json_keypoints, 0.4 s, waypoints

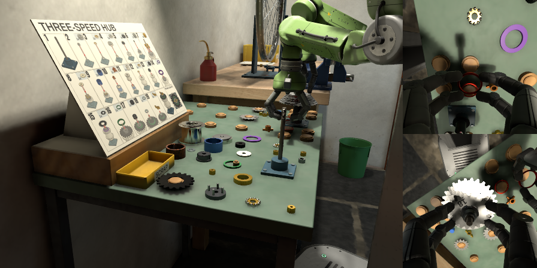R 257 0 920, 0 0 -100, 14 99 0, 53, tips 18 -34 146, 18 35 147, -18 35 147, -18 -36 147. L 220 142 850, 0 0 -100, 93 38 0, 24, tips 18 21 130, 18 -19 130, -18 -17 130, -18 18 130. Base. Camera -244 1046 1111, 64 -71 -30, -74 -67 1
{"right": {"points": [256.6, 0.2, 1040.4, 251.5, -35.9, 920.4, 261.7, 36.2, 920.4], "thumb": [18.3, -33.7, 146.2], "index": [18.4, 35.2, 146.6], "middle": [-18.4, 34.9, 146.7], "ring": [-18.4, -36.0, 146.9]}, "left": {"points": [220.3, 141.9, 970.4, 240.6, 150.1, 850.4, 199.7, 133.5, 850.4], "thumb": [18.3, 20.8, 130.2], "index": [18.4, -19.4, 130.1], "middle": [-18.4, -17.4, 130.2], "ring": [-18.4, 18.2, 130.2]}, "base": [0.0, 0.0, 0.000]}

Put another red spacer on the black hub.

{"right": {"points": [256.8, 0.9, 1038.3, 252.6, -28.0, 918.3, 260.8, 29.7, 918.3], "thumb": [18.3, -33.7, 145.7], "index": [18.4, 31.6, 145.6], "middle": [-18.4, 31.9, 145.6], "ring": [-18.4, -31.5, 145.3]}, "left": {"points": [220.4, 141.9, 970.4, 233.8, 147.3, 850.4, 206.6, 136.2, 850.4], "thumb": [18.3, 18.4, 129.0], "index": [18.4, -13.8, 127.7], "middle": [-18.4, -12.8, 127.9], "ring": [-18.4, 13.3, 128.1]}, "base": [-0.1, 0.0, 0.000]}
